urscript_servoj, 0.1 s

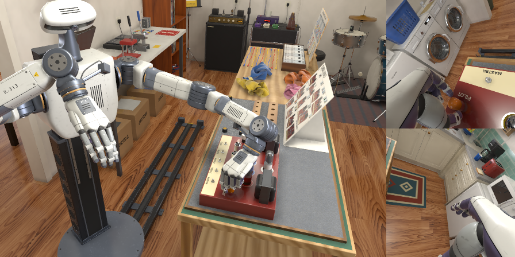R joints 106 45 -72 111 78 -98 62, 524 -167 336, 0 0 -100, 100 0 0, 96, tips 15 -12 123, 21 106 124, 4 106 125, -13 107 122, -28 104 102. L joints 81 23 -72 36 111 -89 -88, 679 191 92, 2 -2 -100, 15 99 -2, 18, tips 15 -24 124, 15 -70 125, 7 -43 73, -10 -41 64, -22 -39 57. Torso joints 702. Base. Camera 1146 -461 788, -61 61 -51, 70 71 2
servoj([1.8539, 0.7889, -1.2491, 1.9286, 1.3530, -1.7120, 1.0835]) # right
rq_move(0) # right
set_thumb([0.015, -0.012, 0.123]) # right
set_index([0.021, 0.106, 0.124]) # right
set_middle([0.004, 0.106, 0.125]) # right
set_ring([-0.013, 0.107, 0.122]) # right
set_little([-0.028, 0.104, 0.102]) # right
servoj([1.4187, 0.3999, -1.2506, 0.6235, 1.9406, -1.5518, -1.5306]) # left
rq_move(208) # left
set_thumb([0.015, -0.024, 0.124]) # left
set_index([0.015, -0.070, 0.125]) # left
set_middle([0.007, -0.043, 0.073]) # left
set_ring([-0.010, -0.041, 0.064]) # left
set_little([-0.022, -0.039, 0.057]) # left
set_torso([0.702])
set_base([0.000, 0.000, 0.0000])

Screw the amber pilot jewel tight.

servoj([1.8555, 0.7869, -1.2490, 1.9299, 1.3534, -1.7140, 1.0862]) # right
servoj([1.3678, 0.5516, -1.2440, 0.9184, 1.8962, -1.3204, -1.1457]) # left
rq_move(209) # left
set_thumb([0.016, -0.024, 0.124]) # left
set_index([0.015, -0.071, 0.126]) # left
set_middle([0.007, -0.043, 0.074]) # left
set_ring([-0.010, -0.041, 0.066]) # left
set_little([-0.021, -0.039, 0.058]) # left
set_base([0.000, 0.000, -0.0002])
